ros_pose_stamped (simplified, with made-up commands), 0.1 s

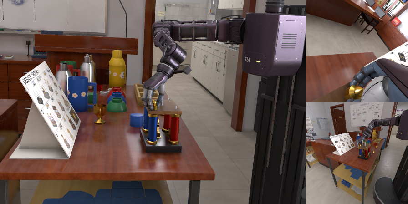R 489 -63 928, 0 0 -100, 98 21 0, 18, tips 11 24 104, 20 55 105, 5 55 105, -8 35 48, -18 34 44. Base. Camera 1051 1065 1245, -43 -87 -23, -90 43 5
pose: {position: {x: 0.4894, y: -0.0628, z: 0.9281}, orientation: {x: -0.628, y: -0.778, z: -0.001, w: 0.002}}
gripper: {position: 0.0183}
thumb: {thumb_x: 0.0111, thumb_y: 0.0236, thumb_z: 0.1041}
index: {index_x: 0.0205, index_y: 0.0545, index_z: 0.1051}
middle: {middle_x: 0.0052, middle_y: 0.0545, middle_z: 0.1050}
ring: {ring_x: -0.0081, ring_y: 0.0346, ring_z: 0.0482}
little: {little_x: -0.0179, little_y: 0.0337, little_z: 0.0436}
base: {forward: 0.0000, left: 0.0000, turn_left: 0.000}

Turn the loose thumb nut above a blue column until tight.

pose: {position: {x: 0.4910, y: -0.0627, z: 0.9286}, orientation: {x: -0.621, y: -0.784, z: -0.001, w: -0.002}}
gripper: {position: 0.0227}
thumb: {thumb_x: 0.0111, thumb_y: 0.0206, thumb_z: 0.1041}
index: {index_x: 0.0194, index_y: 0.0575, index_z: 0.1051}
middle: {middle_x: 0.0052, middle_y: 0.0575, middle_z: 0.1050}
ring: {ring_x: -0.0081, ring_y: 0.0335, ring_z: 0.0492}
little: {little_x: -0.0176, little_y: 0.0338, little_z: 0.0435}
base: {forward: 0.0000, left: -0.0001, turn_left: 0.000}
